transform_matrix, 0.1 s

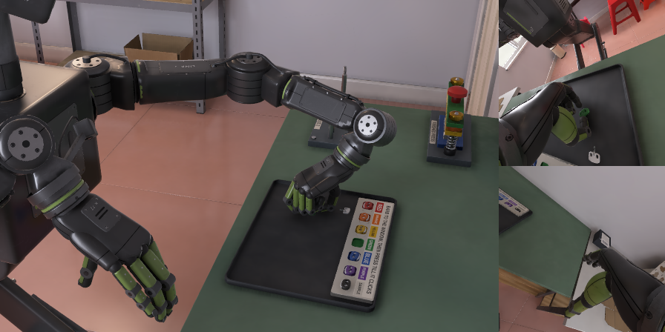R 384 -274 211, 0 0 -100, 100 0 0, 96, tips 15 -12 123, 21 106 124, 4 106 125, -13 107 122, -28 104 102. L 492 250 3, -2 -2 -100, 87 49 -2, 10, tips 18 -30 106, 18 -65 108, 6 -43 74, -10 -40 66, -21 -39 60. Base. Camera 745 -843 789, -28 81 -52, 94 33 0
right matrix: -0.001 1.000 0.004 0.384 1.000 0.001 -0.003 -0.274 -0.003 0.004 -1.000 0.211; gripper: 0.096; thumb: 0.015 -0.012 0.123; index: 0.021 0.106 0.124; middle: 0.004 0.106 0.125; ring: -0.013 0.107 0.122; little: -0.028 0.104 0.102
left matrix: -0.492 0.870 -0.016 0.492 0.870 0.492 -0.020 0.250 -0.009 -0.024 -1.000 0.003; gripper: 0.010; thumb: 0.018 -0.030 0.106; index: 0.018 -0.065 0.108; middle: 0.006 -0.043 0.074; ring: -0.010 -0.040 0.066; little: -0.021 -0.039 0.060
base: 0.000 0.000 0.000

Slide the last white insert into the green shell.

right matrix: -0.001 1.000 0.005 0.384 1.000 0.001 -0.002 -0.274 -0.002 0.005 -1.000 0.211
left matrix: -0.492 0.870 -0.016 0.492 0.870 0.492 -0.020 0.250 -0.009 -0.024 -1.000 0.005; thumb: 0.018 -0.029 0.107; index: 0.018 -0.064 0.108; middle: 0.006 -0.044 0.074
